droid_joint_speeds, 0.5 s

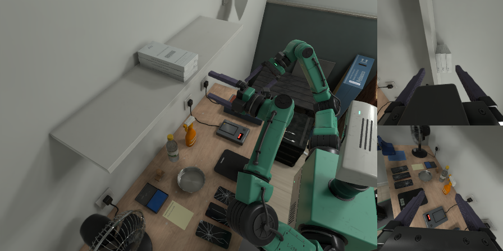R joints -29 78 80 101 121 -100 139, 391 -408 1324, 55 54 -64, 79 -58 19, 80. L joints 123 9 -70 89 -141 80 -22, 499 -128 1507, 97 -24 0, 0 0 100, 80. Torso joints 871. Camera 332 387 1945, 29 -57 -76, -91 -41 -4

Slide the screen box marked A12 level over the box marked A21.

done
